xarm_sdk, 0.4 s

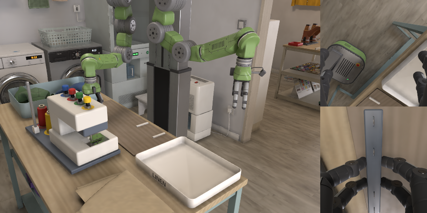R 358 -95 826, 0 0 -100, -98 19 0, 15, tips 18 -15 145, 18 16 145, -18 16 145, -18 -15 145. L 46 587 998, 0 0 -100, 84 55 0, 126, tips 18 74 147, 18 -74 147, -18 -74 147, -18 74 147. Base. Camera 1044 1136 1422, -64 -66 -39, -72 69 1
right.set_servo_cartesian([358.3, -94.6, 826.0, -179.9, 0.2, -101.0])
right.set_gripper_position(101)
right.move_thumb(18.1, -14.8, 144.7)
right.move_index(18.4, 16.2, 145.0)
right.move_middle(-18.4, 15.6, 144.9)
right.move_ring(-18.4, -15.5, 144.6)
left.set_servo_cartesian([46.5, 586.8, 997.7, -179.9, 0.1, 123.2])
left.set_gripper_position(850)
left.move_thumb(18.4, 74.0, 146.6)
left.move_index(18.4, -74.1, 146.5)
left.move_middle(-18.4, -74.1, 146.5)
left.move_ring(-18.4, 74.1, 146.5)
base.move(0.0, 0.0, 0.0)

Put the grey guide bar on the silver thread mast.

right.set_servo_cartesian([403.9, -92.7, 920.3, -179.9, 0.1, -101.1])
right.set_gripper_position(0)
right.move_thumb(18.1, 13.3, 127.5)
right.move_index(18.4, -25.1, 117.3)
right.move_middle(-18.4, -25.4, 117.2)
right.move_ring(-18.4, 25.3, 118.5)
left.set_servo_cartesian([46.1, 586.7, 997.8, -179.9, 0.1, 123.2])
base.move(0.0, -0.1, 0.0)
